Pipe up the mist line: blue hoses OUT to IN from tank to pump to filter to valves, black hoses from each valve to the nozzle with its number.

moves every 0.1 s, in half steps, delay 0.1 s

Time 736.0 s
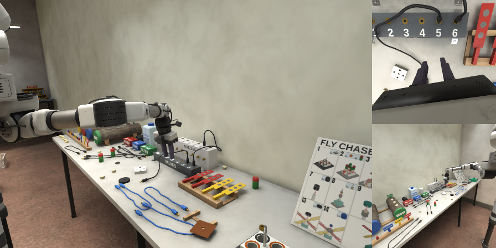C512 R474600524506600507578500437032e443529435

R465500494471508526500
R467502492471508526500
R467502492471510526500e507500558
R465504494471510528500e505502560
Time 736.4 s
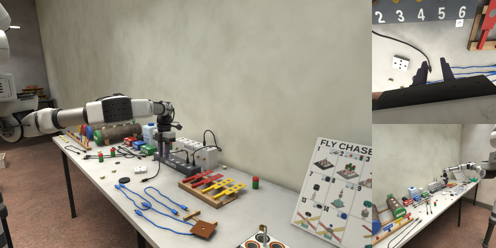C512 R467600522487598486574500432032e444529446

R465504494471508528500
R465506492471508528500
R463510490473508525500
R460518488476508523500
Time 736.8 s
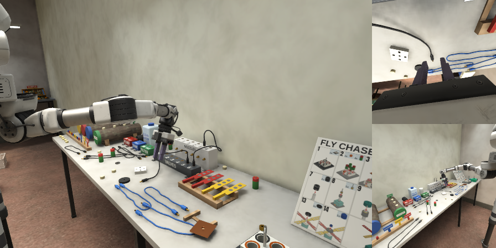C512 R460601521468590469569500428032e445532457

R464526488486504516500
R471530491493502509500
R483522492496502504500
R494510497
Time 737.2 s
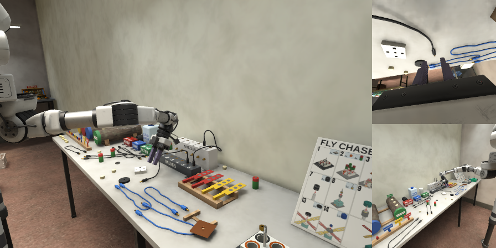C512 R454607519460584463568500426032e445537458

hold
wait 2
R489516489496500504496
R475534477491502511500e502520498
R466552468486504516500
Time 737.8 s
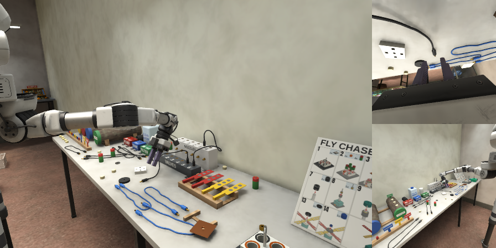C512 R453609517458583462567500426032e445539458

R468556469484506518500e500518516
R475554479487504514500e498512516
R489544489
R496530496
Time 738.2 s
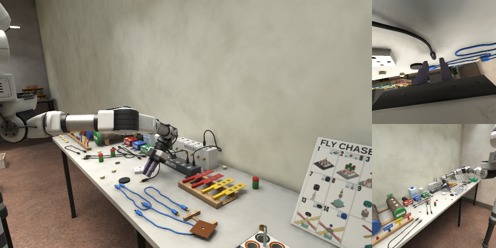C512 R447619512449574456565500424028e445543460

R500522498
R500510500
R500504500
hold
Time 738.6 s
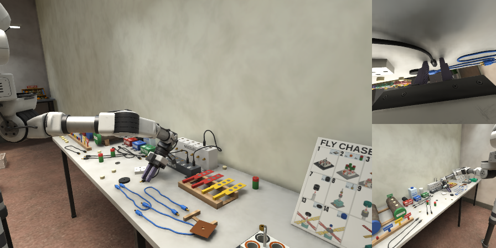C512 R447623512449574456565500424028e445544460

R500502500500500500473
hold
hold
hold
hold
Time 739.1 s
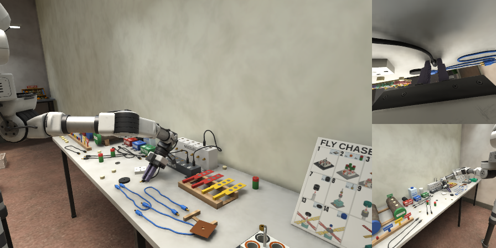C512 R447623512449574456565500424013e445544460

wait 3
R502482498
R502460500
R505430505502500498500
R509414509504500496500e501446492
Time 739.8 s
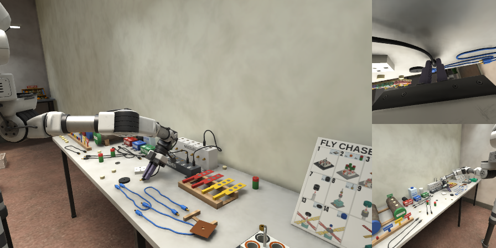C512 R447618512449574456565500424013e445541459

R516402516511500489500e498428484
R521400522516502482500e495426476
R523408526521502475500e492430469
R525418525523502473500e490434467
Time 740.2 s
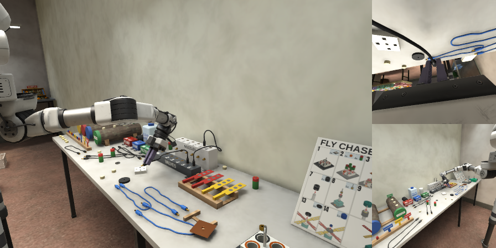C512 R450599516457582463565500424013e445526454

R528432529525500471500e488442469
R532438535525500471500e487450475
R539446542525502471500e488458483
R544452545525502471500
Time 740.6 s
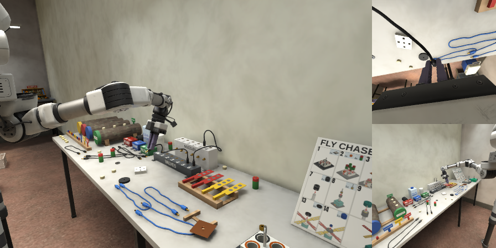C512 R456585522475594478564500423013e442516449

R546462549525500469500
R548468553525500469500
R551476555525502469500e496486498
R553482556525502471500e496488500
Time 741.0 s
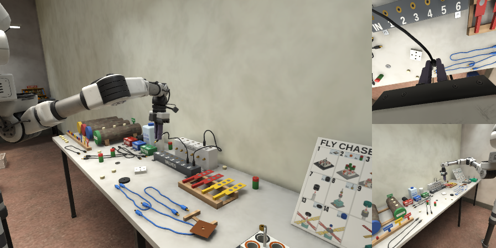C512 R466577532495600495564499423013e441512449

R553488556527500469500e498492504
R553490558527500469500e498496502
R551490559525500469500
R553490558525500469500
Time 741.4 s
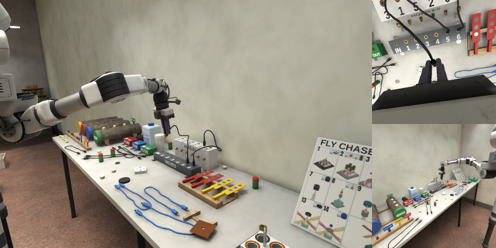C512 R476575544516598513563500422013e441511450

R553490556525502469500
R553490556525502469500e501504508
R553490556525500469500e501504512
R555494558525500469500e504510516
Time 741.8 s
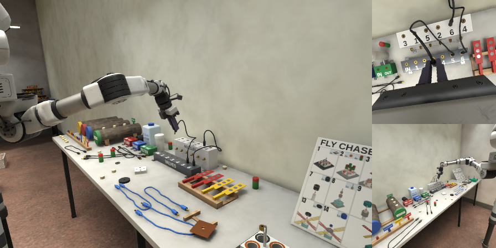C512 R487572555536589528562500422013e441512452

R560506564525500469500e507522525
R564522565523502471500e511536539
R559544558518502478500e511548541
R550560547511500487500e509550541
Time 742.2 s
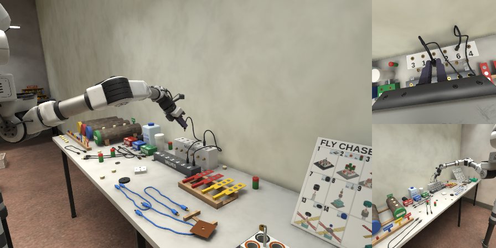C512 R499574568552575541562500421013e443518459

R536560532505500493500
R526548519
R513528507
hold
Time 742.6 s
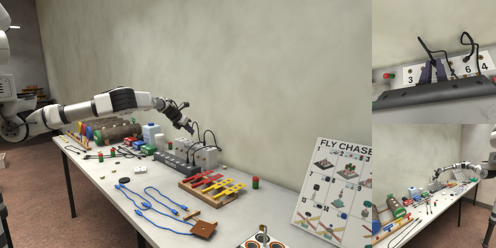C512 R506585574556571543562500421013e444526464

hold
R500502500
hold
hold
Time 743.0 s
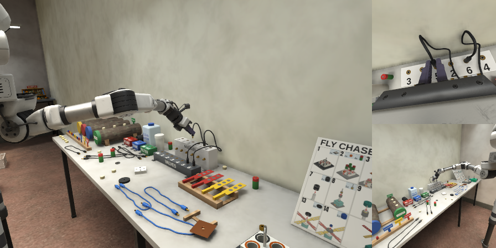C512 R506585574556571543562500421013e444526465

hold
R500510500502500500500
R500520502504500500500
R500524502
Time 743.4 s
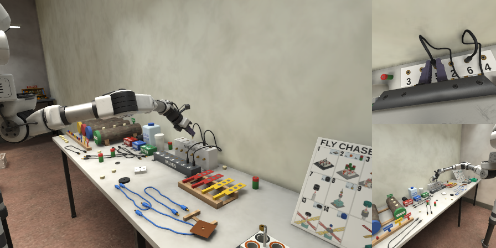C512 R506587574556570544562501421013e444527464

R500518502
R500514500
R500512500
R500512498
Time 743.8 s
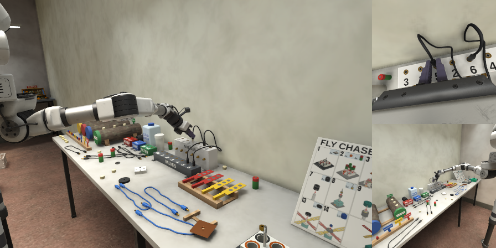C512 R506590574556570545562501421013e444530464

R500512500
R500512500
R500512500
hold
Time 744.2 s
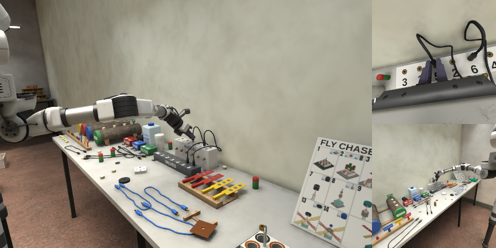C512 R506591574556569545562501421013e444531464

hold
R500510500498500502500
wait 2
R498522498496500502500e499498506
R498534498496500504500
R498542498495500507500
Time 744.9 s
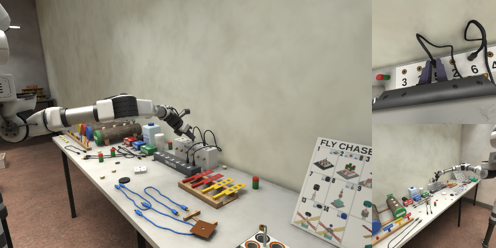C512 R506592574556570545562501421013e444530465

R498548498493500509500
R498554498
R498558498493500509500
R498558498
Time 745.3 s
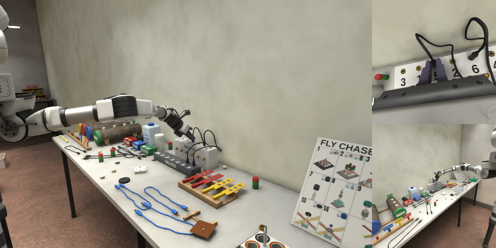C512 R506593574556570545562501421013e444532465

R498554498
R498536498495500507500
R500518498496500504500
R500506500
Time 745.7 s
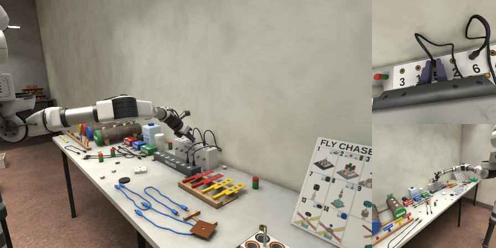C512 R506594574556570545562501422013e445532465

R500498500498502502500e498490502
R500496500
hold
hold
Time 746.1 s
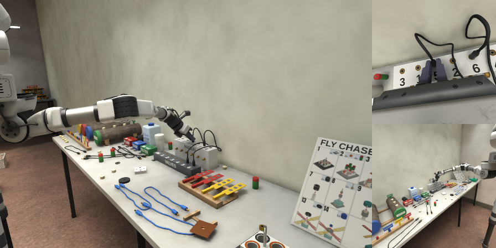C512 R506594574555571544561501421013e444531465

R500498500500500500516
hold
R500500500
hold
hold
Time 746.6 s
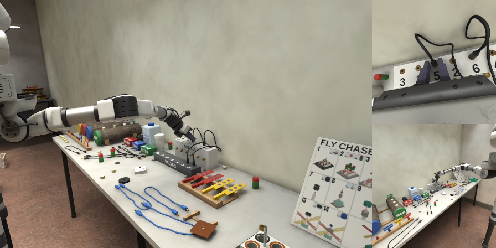C512 R506594574555571544561501421029e444531465

R498498498
R489486491
R478470482498500498500
R462452470496500500500e496452464
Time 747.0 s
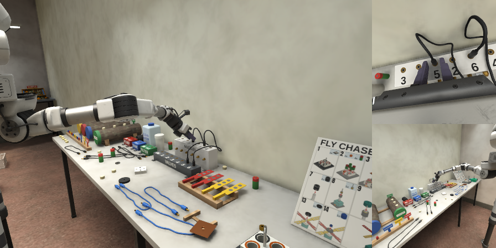C512 R504591572556571544561500421029e444529463

R447444460495500507500
R435444447488500516500
R427450442482500522500e487440457
R420454439479500529500e484440464
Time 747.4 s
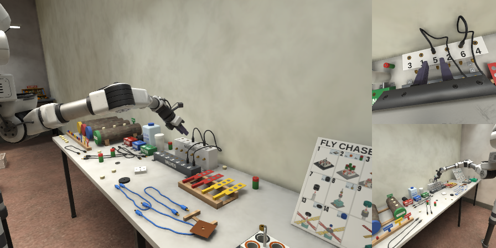C512 R492580563550578538561500421029e443517454

R416458437477500531500e488462463
R416460435475500531500e494486462
R416460433475500531500e494490466
R414460433475500531500e497498470
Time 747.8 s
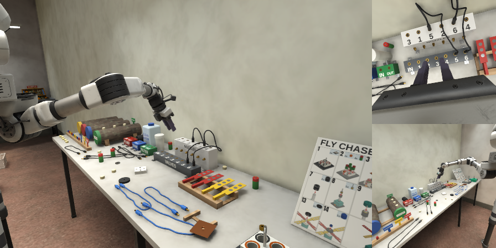C512 R475572550533591525561500421029e440511446

R414460435477500531500e497498474
R425466440481500526500
R436470449486500518500e495498474
R451478463491500511500e501516478
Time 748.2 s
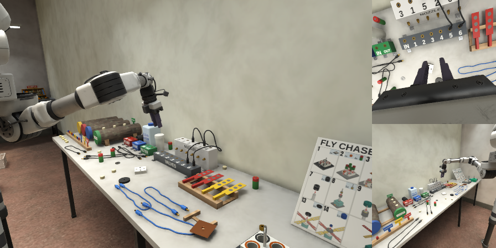C512 R460564538517598513562500421029e439510440

R467486476
R484494488
hold
hold
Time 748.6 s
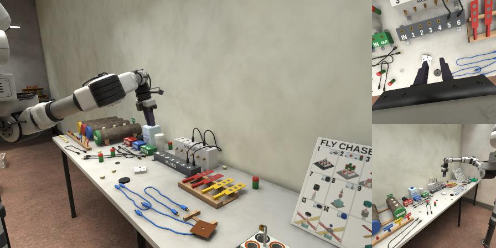C512 R455562534515598511561500421029e440512438

hold
hold
hold
B493504500
B482512500
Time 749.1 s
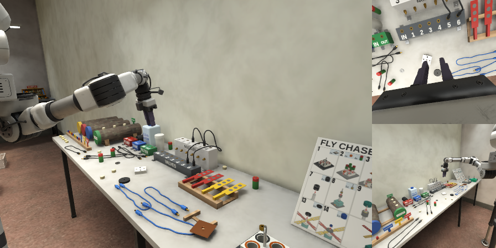C512 R455563534514598511561500421029e439512438

B469521500
B458528500
B450533500
B447535499
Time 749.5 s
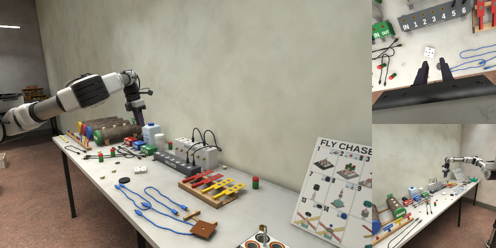C512 R437563533514598511561500421029e421512436

B449534499
B455530500
B464524500
B476516500
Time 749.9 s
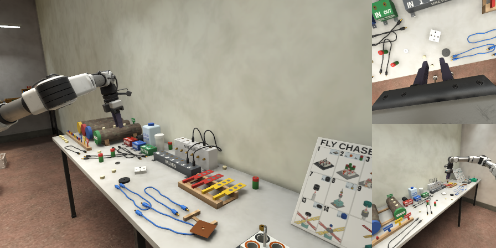C512 R414562531515598511561500421029e398512434

B489508500
hold
hold
hold
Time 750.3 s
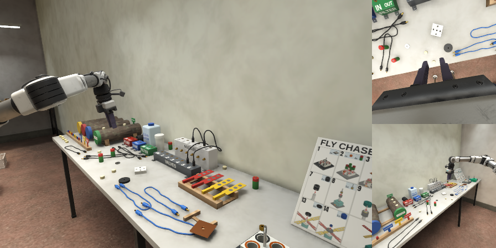C512 R411563531515598511561500421029e395512434

hold
hold
hold
R487506514500500500506
R473514529498502502500
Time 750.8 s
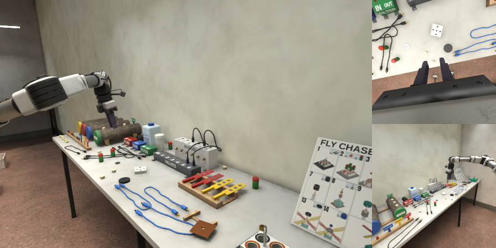C512 R411562531515598511561500421029e395512435

R454524552497506506500
R443530565493510509500e509502577
R432536574490516515500e505502598
R429536579486520520500
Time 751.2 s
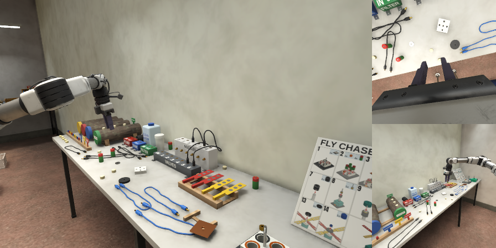C512 R401567542511599507557500418035e397513450

R429538581487524524500
R429538581487524526500e494530607
R427540579487524526500e488532602
R427538581489524527500e483538599
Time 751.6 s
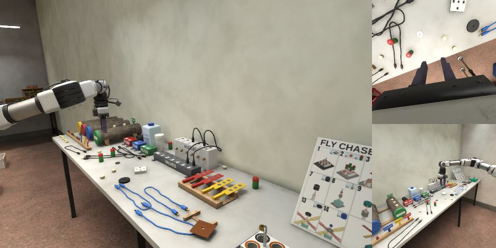C512 R387575558494600497543500410035e396518472

R427540581491524527500e481546593
R427540581491526527500e476548587
R427544581493526527500e473552580
R431550579495524529500e471556576
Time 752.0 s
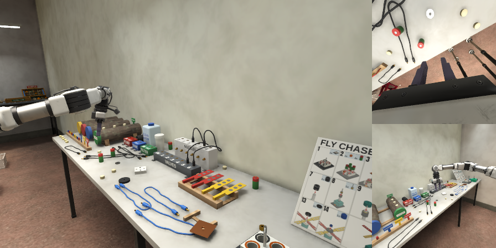C512 R372583574474596492527499404035e391528490

R434558574495522529500e469560562
R439566567497522525500e469560560
R448572558498518518500
R457572547499510512500
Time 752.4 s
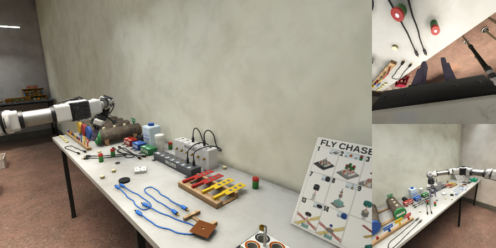C512 R359595589456590494511499401035e384540503

R470562534501504506500
R480546522
R491524511
R496510504
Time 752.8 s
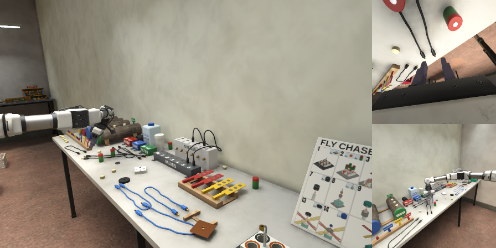C512 R353606595452588496508500400035e380547508

hold
hold
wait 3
R502498500
hold
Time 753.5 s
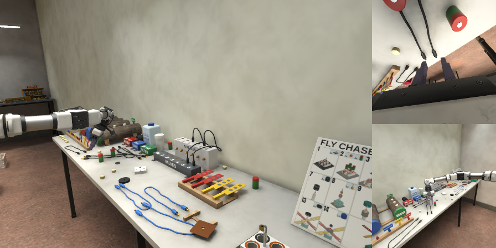C512 R353607595452588496508500400035e380547508

hold
hold
R484518498500498500494
R467536496500494500500e496510500
R455552493500490500500
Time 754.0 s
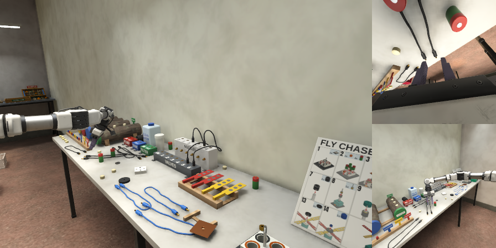C512 R351609595452588495509500400035e380548508

R457554495500490500500
R467554496500492500500
R482546498
R494532499
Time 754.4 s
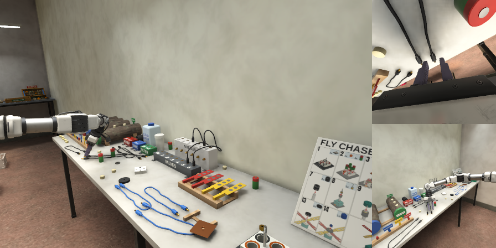C512 R344619594453588492515500401029e378553509

R498520500
R500510500
hold
hold
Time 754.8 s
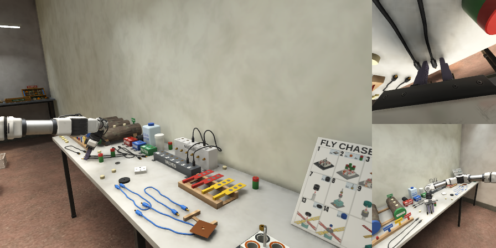C512 R343623594453588493515500401029e377555510

R502500500500500500472
hold
hold
hold
hold
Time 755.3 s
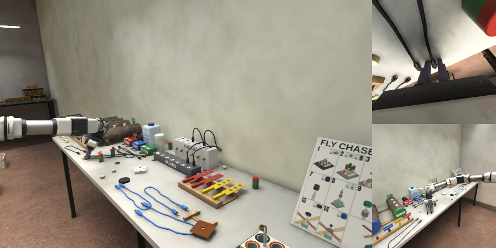C512 R343623594453588493515500401013e377555509

hold
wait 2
R500482500
R500460500
R504434502e510462497
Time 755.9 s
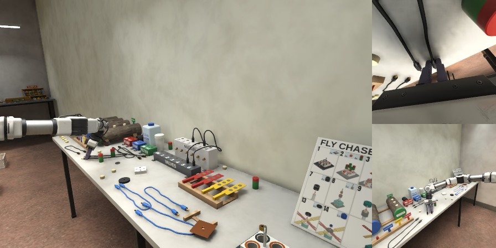C512 R343621594453588493515500401013e378553509

R510418501e511454493
R528412501500500498500e510450497
R548418500501498494500e509452493
R568426500503494488500e506448497
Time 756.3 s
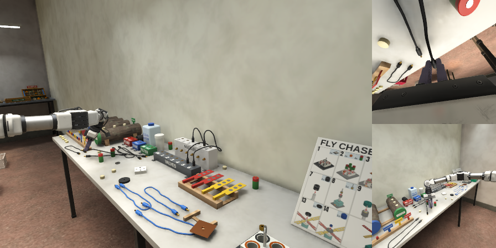C512 R347605594454588493515500401013e380544508

R581434501504492481500
R587438502505488473500
R585442502506486467500
R579440505508486463500
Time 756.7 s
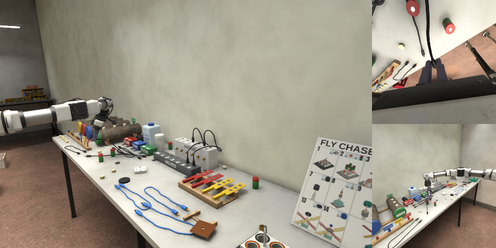C512 R363592594467594493522501402013e380533508

R574438510508486463500
R565432521510486465500e484440504
R554428534512486464500e475442513
R541422544512486464500e466444520
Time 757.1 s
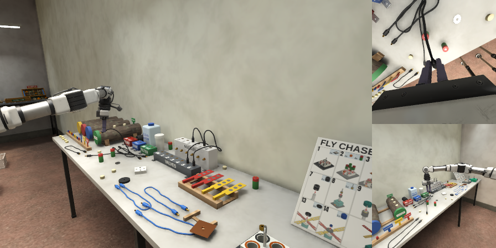C512 R378579597492600498531500405013e377522509

R530420549512484466500
R515416547514484466500
R500414538516486466500
R480410522516486466500
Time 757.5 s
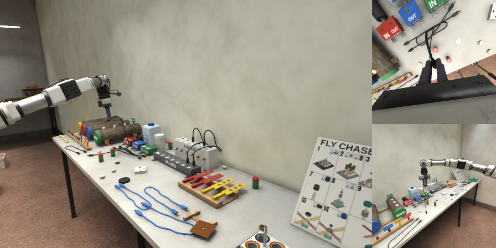C512 R383563606516599507541500409013e371512512

R463412508516486468500e503462477
R451416498516486468500e515482474
R449418492518486468500e517490476
R447418492518486468500e510488481
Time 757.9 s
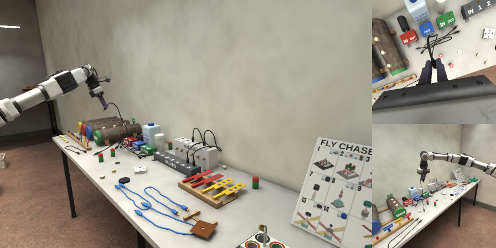C512 R375545608536591521550500413013e372507507

R445416492519486470500e502480484
R445416490519486472500e501486490
R445416490517488476500
R445416490514492482500
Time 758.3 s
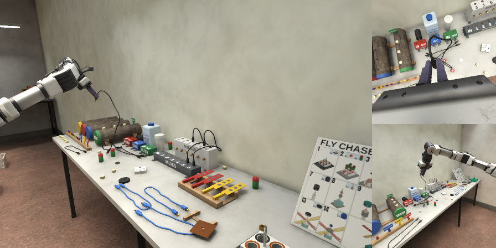C512 R364528606551578537559500419013e373503505

R443414491509494487500e475470507
R443416491505496491500e472480515
R447424492
R459436495
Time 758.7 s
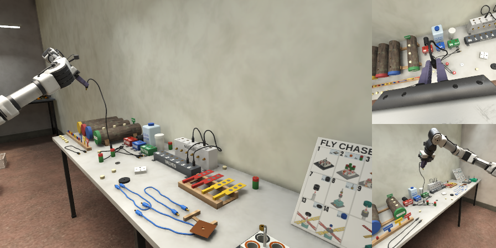C512 R353511604555571544562500421013e367498507

R467452496
R481474496
hold
hold
